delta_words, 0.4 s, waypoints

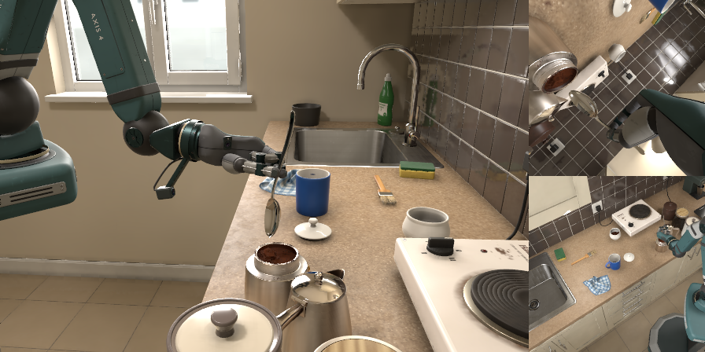R 16 192 565, 57 3 -82, 81 11 57, 0, tips 14 40 124, 17 52 124, 6 45 63. Camera 412, 0 33 94, 100 1 0

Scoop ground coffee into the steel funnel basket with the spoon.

R right 5 up 2 away 1 tipaway 0t501511496i502491497m500500500
